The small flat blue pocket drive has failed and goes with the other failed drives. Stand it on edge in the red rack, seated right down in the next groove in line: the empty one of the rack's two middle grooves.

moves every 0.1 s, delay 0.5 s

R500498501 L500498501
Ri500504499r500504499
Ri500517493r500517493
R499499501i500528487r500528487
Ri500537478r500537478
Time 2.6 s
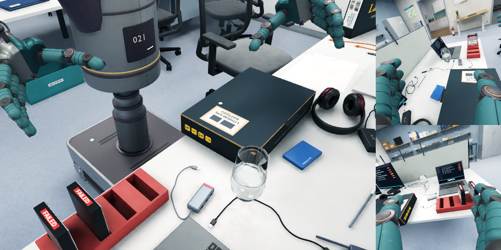C540 R420601406578518440437526427202t500381732i537616735m500616735r463616735e319485424 L580589459472525407413533536201t500620732i537383734m500383734r463383734e572474592

Ri500527482r500527482 L499499501
Ri500519486r500519486
Ri500510492r500510492
hold
Rt500501500
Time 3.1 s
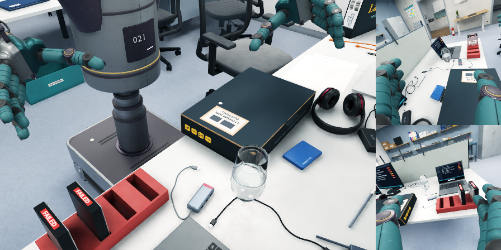C540 R420601406578518440437526427202t500381732i537639725m500616735r463639725e319484424 L580589459472525407413533536201t500620732i537383734m500383734r463383734e572474592

R502498500500499500500t500502501m500498501
R507499499499498501500t500505502i500498502m500492503r500498502
R514499496498495503500t500501501i500501499m500498501r500501499
R522500493498493505500t500505501i500498502m500493502r500498502
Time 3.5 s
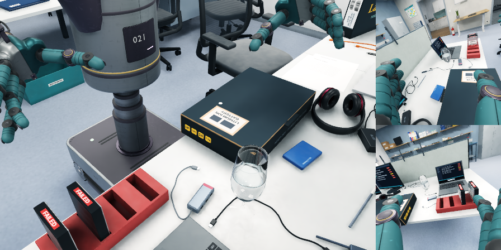C540 R420601406578518440437526427202t500380732i537664707m500616735r463664707e319485424 L580589459472525407413533536201t500620732i537383734m500383734r463383734e572474592

R532499489498490507500t500508502i500493506m500488503r500493506
R541499487497488508500t500510503i500489509m500485504r500489509
R548496485496486509500t500496498i500503497m500507497r500503497
R552494486496486510500
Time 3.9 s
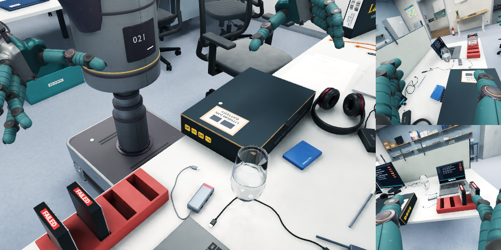C540 R422601405579518441438525425201t500383733i537663708m500612736r463663708e319484423 L580589459472525407413533536201t500620732i537383734m500383734r463383734e572474592

R555490488496486511500
R556488492497486511500e545462497 L500498502
R556485496497486511500e543462501
R555483500496486510500e542464504
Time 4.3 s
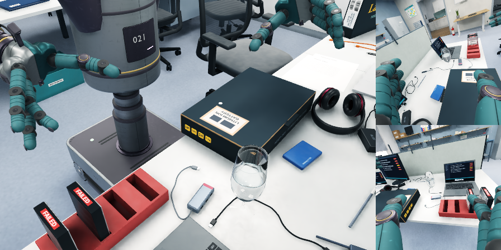C540 R436601401585523453449517416181t500391735i537655715m500600740r463655715e330479417 L580589459472526407413533536201t500620732i537383734m500383734r463383734e572474592

R555482504496486510500e542465506
R555482508496486510500e540467508
R555482509496486511500e538469509
R555484507495486511500
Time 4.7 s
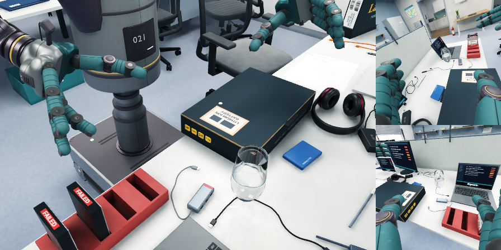C540 R459599397589532469466506406202t500384732i537664707m500614735r463664707e347466413 L580589459472525407413533535201t500620732i537383734m500383734r463383734e572474592

R556486502495485510500
R557490499495485510500
R557496497496487510500
R557503498496489509500
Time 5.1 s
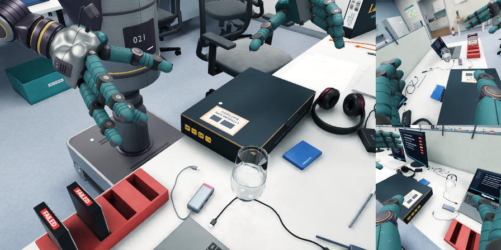C540 R482593399589542486485498401202t500383732i537664707m500614735r463664707e363453415 L580589459472525407413533535201t500620732i537383734m500383734r463383734e572474592

R555511499496490507500
R553516501496492506500
R552519501496493505500
R553520501496493505500
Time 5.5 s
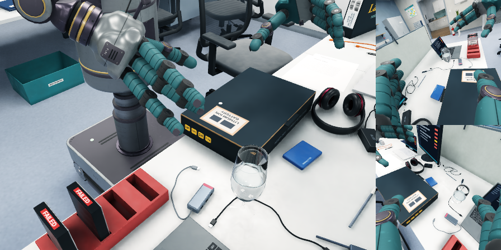C540 R504590401584554502508492401202t500383732i537664707m500614735r463664707e377446416 L580589459472525407413533535201t500620732i537383734m500383734r463383734e572474592

R553521501496493505500
R553521502496494505500
R553521502496494505500
R552521501496494506500
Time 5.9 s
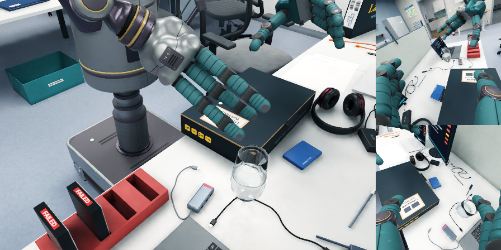C540 R527596401577562512524490403202t500383732i537664707m500614735r463664707e395450411 L580590459472526407413533535201t500620732i537383734m500383734r463383734e572474592

R553521501496494506500
R553521502496494505500
R553522502496494505500
R552522502495494505500
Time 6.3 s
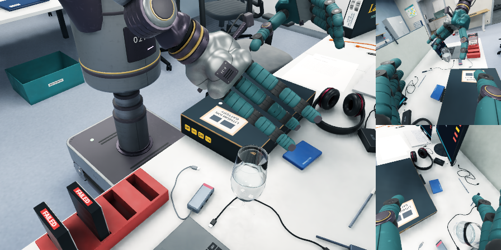C540 R546604402572567519535489407202t500383732i537664707m500614735r463664707e418458409 L580590459472526407413533535201t500620732i537383734m500383734r463383734e572474592

R552522502495494504500
R552523503495494504500
R550525502496494504500
R548527502496494504500
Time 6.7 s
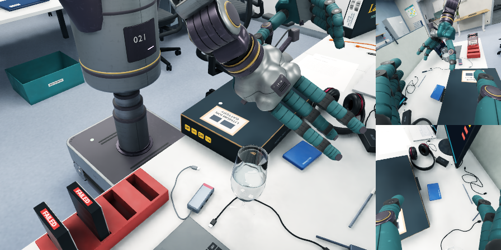C540 R570615403563573526547490412202t500383732i537664707m500614735r463664707e446465414 L580590459472525407413533535201t500620732i537383734m500383734r463383734e572474592

R539534501495495503500
R528541503496496501500
R516543503497498500500
R506539502497499499500
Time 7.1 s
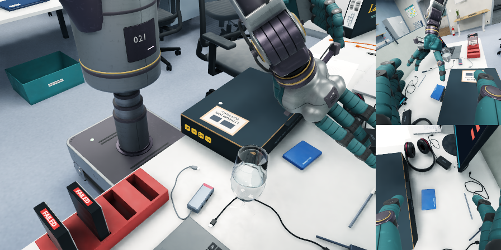C540 R592624404554579530558491419202t500383732i537664707m500614735r463664707e471480424 L580589459472525407413533535201t500620732i537383734m500383734r463383734e572474592

R501529501
R499520501498501498500
R498512500499501499500
hold
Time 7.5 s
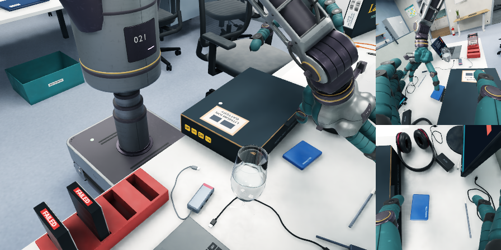C540 R606639405545583533566493425202t500383732i537664707m500614735r463664707e488505432 L580590459472525407413533535201t500620732i537383734m500383734r463383734e572473592

hold
R497498500
hold
hold
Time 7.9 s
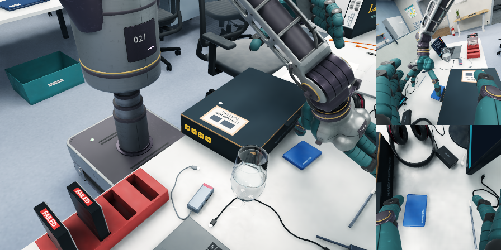C540 R608650406545583532567492426202t500383732i537664707m500614735r463664707e490518433 L580589459472525407413533535201t500620732i537383734m500383734r463383734e572473592

hold
hold
R497497500
hold
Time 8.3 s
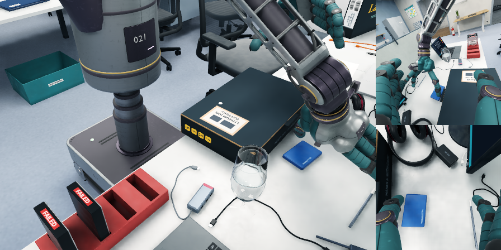C540 R608651405545584531567491426202t500383732i537664707m500614735r463664707e490519433 L580589459472525407413533536201t500620732i537383734m500383734r463383734e572474592

R497496500
hold
hold
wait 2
R498499501
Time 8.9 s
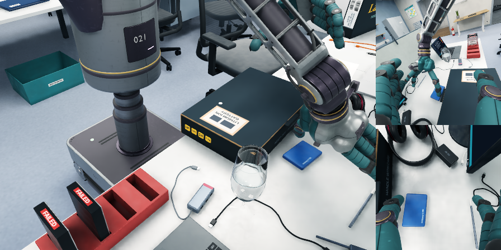C540 R608651405545584531567491426202t500383732i537664707m500614735r463664707e490518433 L580589459472525407413533536201t500620732i537383734m500383734r463383734e572474592

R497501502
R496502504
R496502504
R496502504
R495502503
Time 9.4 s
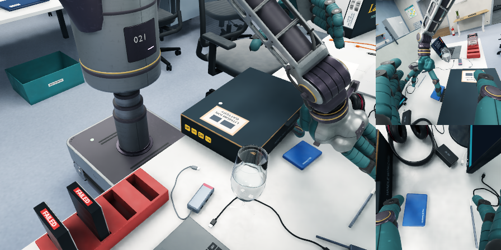C540 R608650405545584531567491426202t500383732i537664707m500614735r463664707e490518433 L580589459472525407413533536201t500620732i537383734m500383734r463383734e572474592

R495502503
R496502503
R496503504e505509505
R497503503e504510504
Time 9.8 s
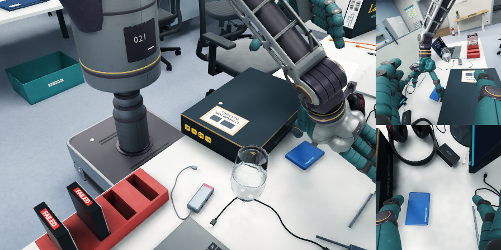C540 R607652407545584531567491426202t500383732i537664707m500614735r463664707e490517433 L580589459472525407413533536201t500620732i537383734m500383734r463383734e572474592

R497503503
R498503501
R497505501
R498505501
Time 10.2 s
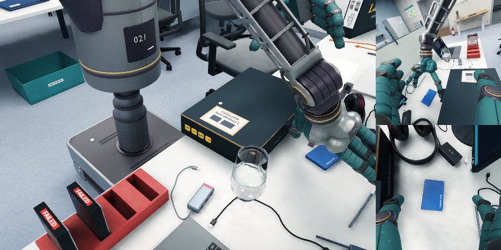C540 R606654408546584531567491426202t500383732i537664707m500614735r463664707e490517433 L580589459472525407413533536201t500620732i537383734m500383734r463383734e572474592

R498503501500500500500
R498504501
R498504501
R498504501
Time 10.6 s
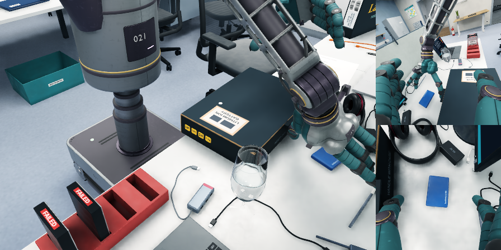C540 R605656409545584531567491426202t500383732i537664707m500614735r463664707e490517433 L580589459472525407413533536201t500620732i537383734m500383734r463383734e572474592

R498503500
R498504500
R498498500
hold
